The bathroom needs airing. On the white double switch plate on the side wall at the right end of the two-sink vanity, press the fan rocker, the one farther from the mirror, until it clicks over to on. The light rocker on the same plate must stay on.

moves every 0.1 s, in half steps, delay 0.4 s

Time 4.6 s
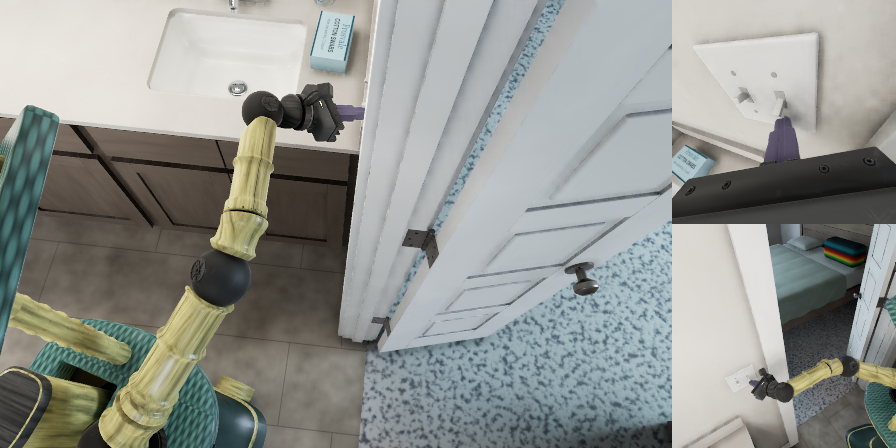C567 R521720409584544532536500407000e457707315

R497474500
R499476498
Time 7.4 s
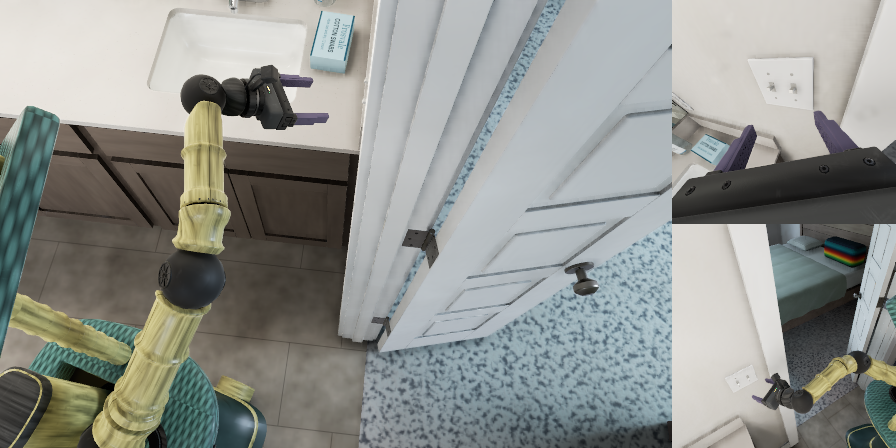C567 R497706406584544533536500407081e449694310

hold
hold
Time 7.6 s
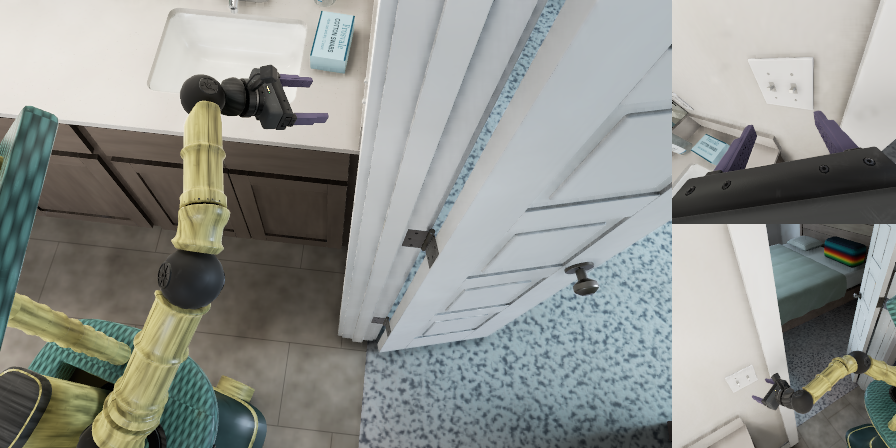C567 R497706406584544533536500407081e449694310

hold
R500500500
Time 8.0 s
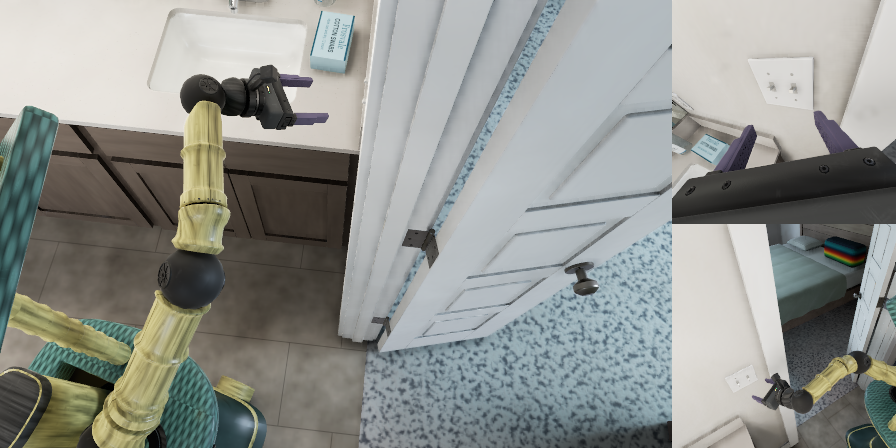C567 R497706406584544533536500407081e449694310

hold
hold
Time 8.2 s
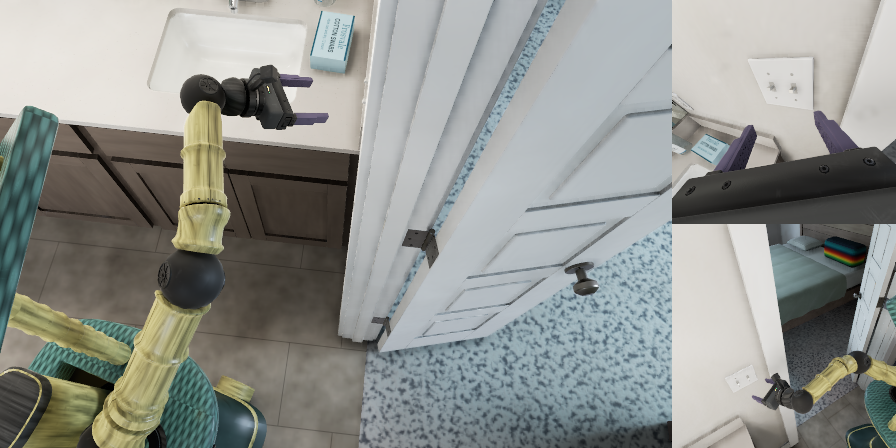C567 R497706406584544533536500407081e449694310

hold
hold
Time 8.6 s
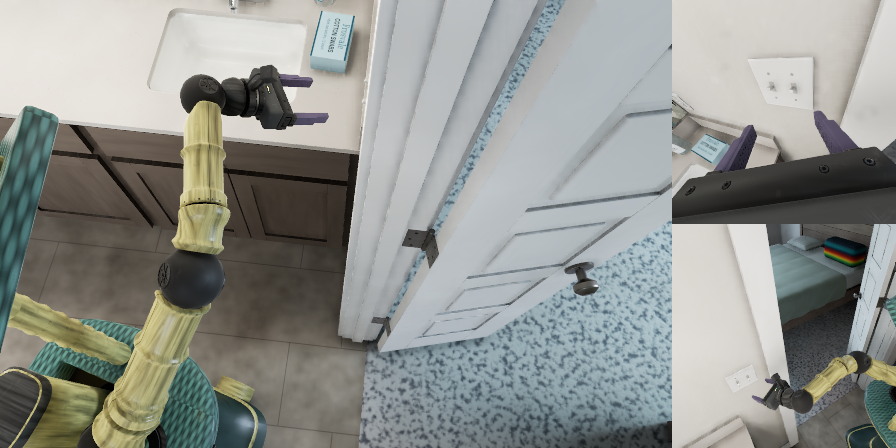C567 R497706406584544533536500407081e449694310

hold
hold
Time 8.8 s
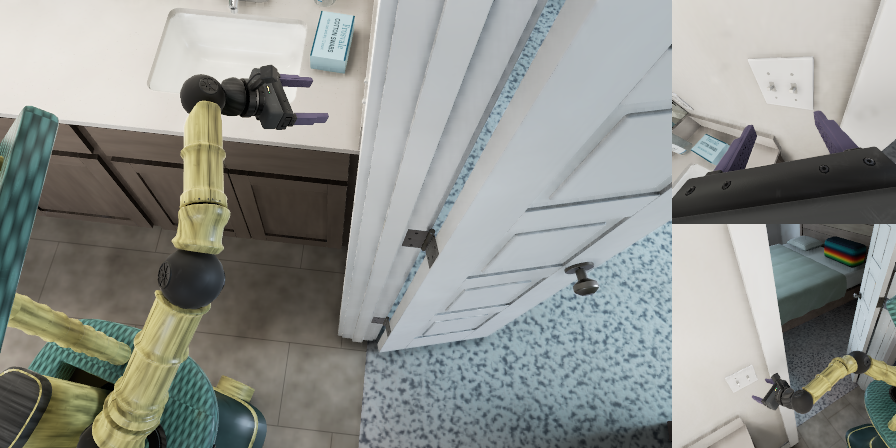C567 R497706406584544533536500407081e449694310

hold
hold
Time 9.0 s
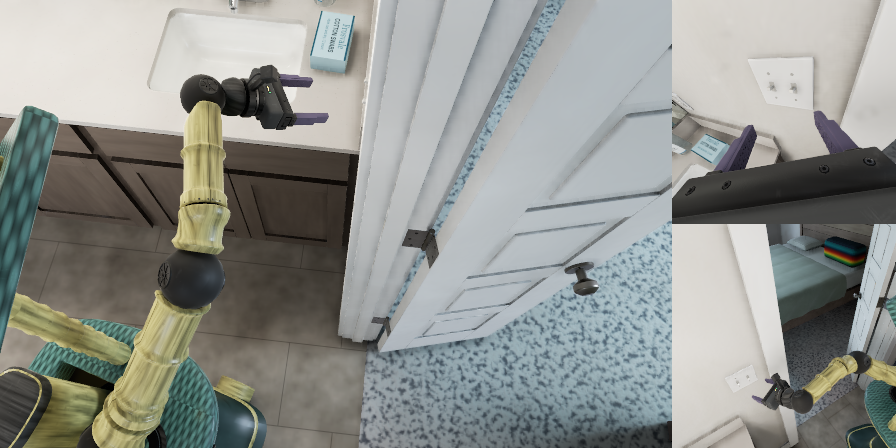C567 R497706406584544533536500407081e449694310

hold
hold
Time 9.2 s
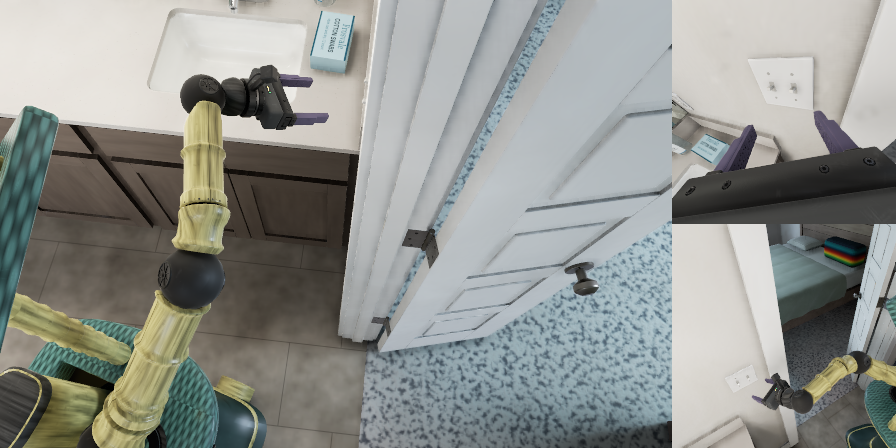C567 R497706406584544533536500407081e449694310

hold
hold
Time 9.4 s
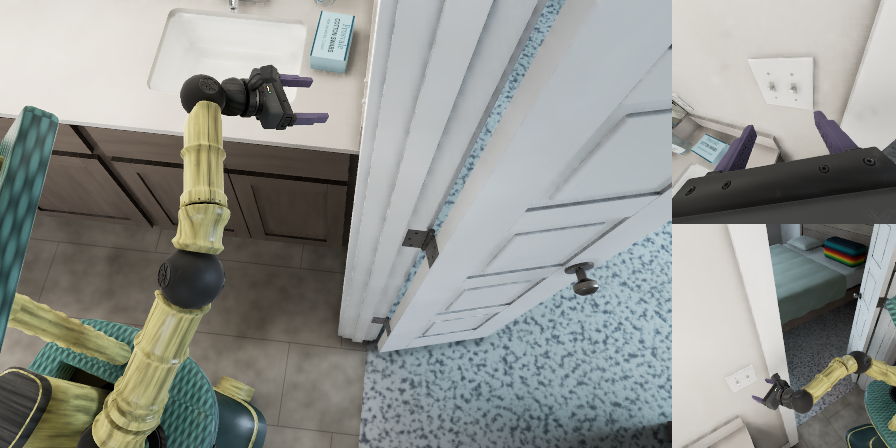C567 R497706406584544533536500407081e449694310

hold
hold
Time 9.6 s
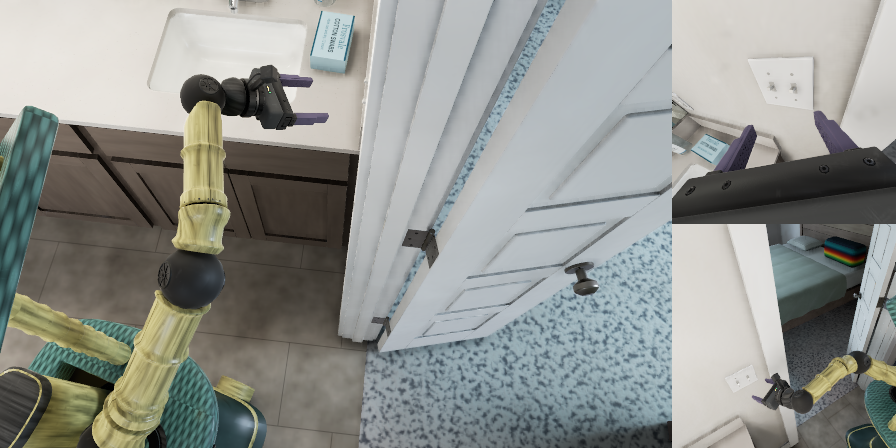C567 R497706406584544533536500407081e449694310

hold
hold
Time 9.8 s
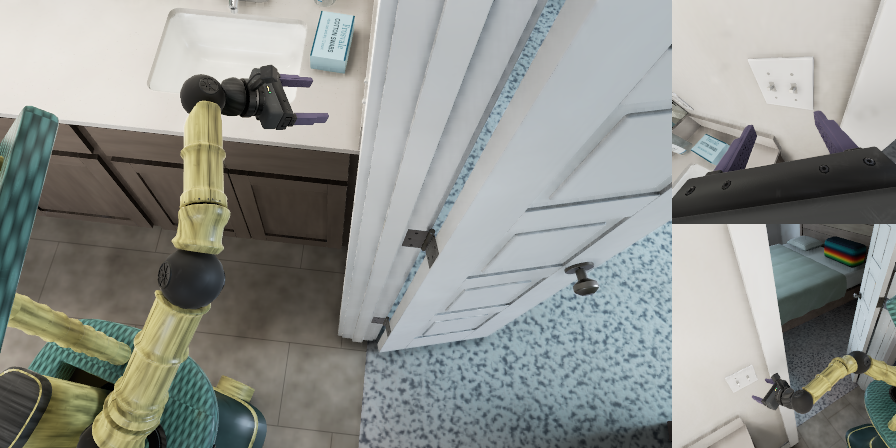C567 R497706406584544533536500407081e449694310

hold
hold
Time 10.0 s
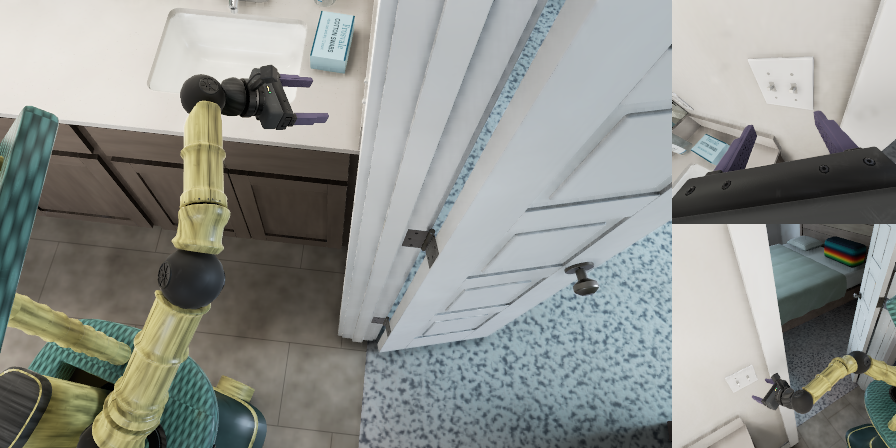C567 R497706406584544533536500407081e449694310

hold
hold
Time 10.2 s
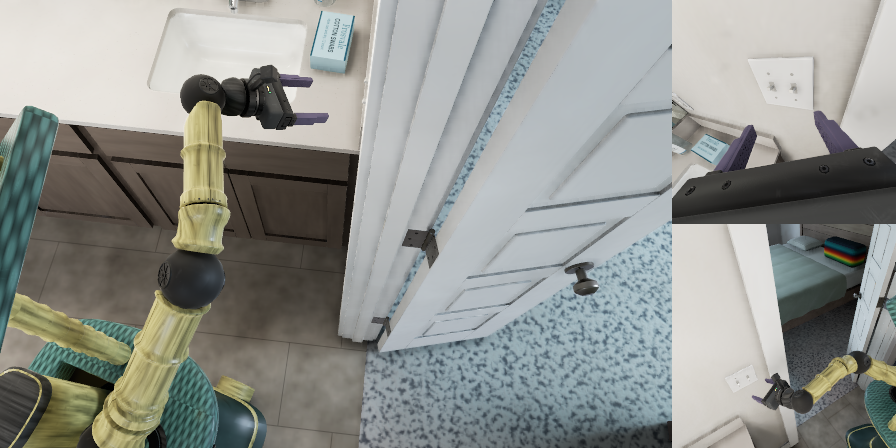C567 R497706406584544533536500407081e449694310

hold
hold
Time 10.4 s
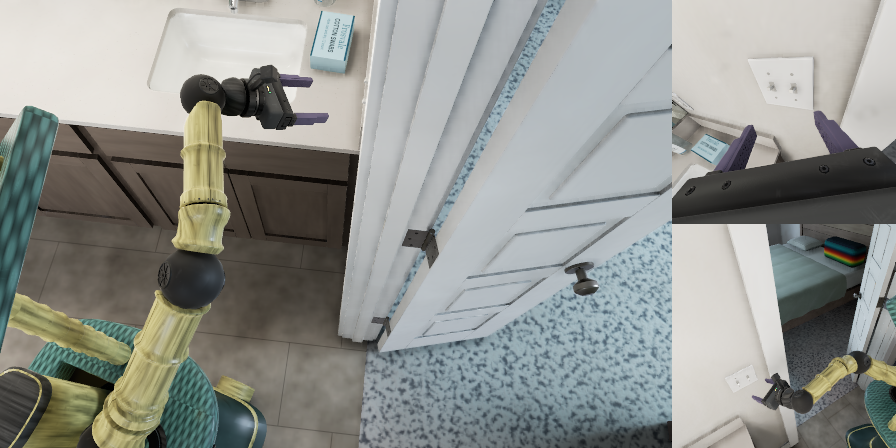C567 R497706406584544533536500407081e449694310

hold
hold
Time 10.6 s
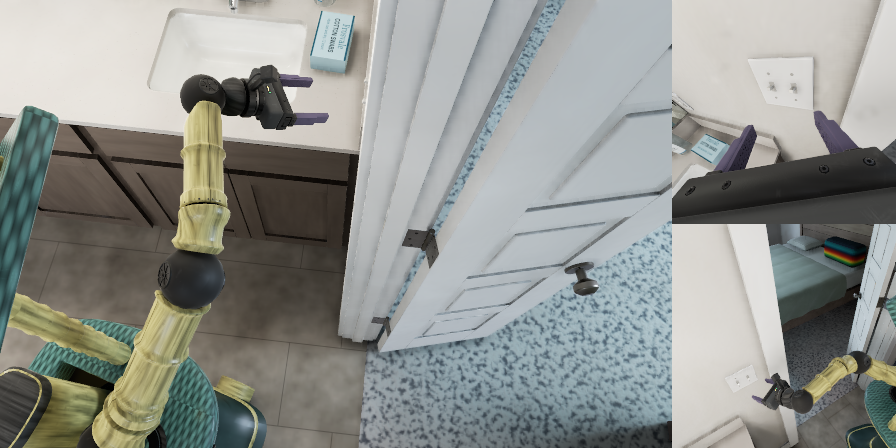C567 R497706406584544533536500407081e449694310

done
